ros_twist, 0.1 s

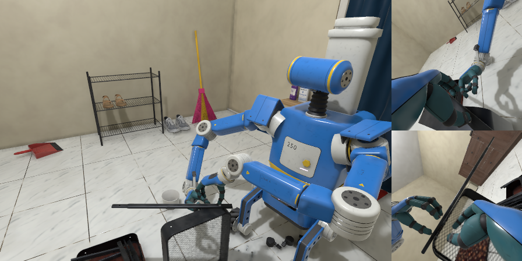R 500 -161 326, -20 95 26, 98 20 0, 6, tips 15 31 125, 16 61 125, 6 44 74. L 499 -121 387, 0 1 -100, -47 89 1, 52, tips 14 -12 124, 22 -79 125, 4 -79 125. Base. Camera 956 411 983, -54 -74 -40, -81 59 0

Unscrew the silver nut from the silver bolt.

right_twist: {linear: {x: 0.000, y: 0.000, z: 0.000}, angular: {x: 0.00, y: 0.00, z: 0.00}}
right_gripper: {position: 0.007}
right_thumb: {thumb_x: 0.000, thumb_y: 0.000, thumb_z: 0.000}
right_index: {index_x: 0.000, index_y: 0.000, index_z: 0.000}
right_middle: {middle_x: 0.000, middle_y: 0.000, middle_z: 0.000}
left_twist: {linear: {x: 0.003, y: 0.007, z: -0.032}, angular: {x: 0.26, y: 0.16, z: 0.08}}
left_gripper: {position: 0.050}
left_thumb: {thumb_x: 0.000, thumb_y: 0.000, thumb_z: 0.000}
left_index: {index_x: 0.000, index_y: 0.000, index_z: 0.000}
left_middle: {middle_x: 0.000, middle_y: 0.000, middle_z: 0.000}
cmd_vel: {linear: {x: 0.000, y: 0.000}, angular: {z: 0.00}}
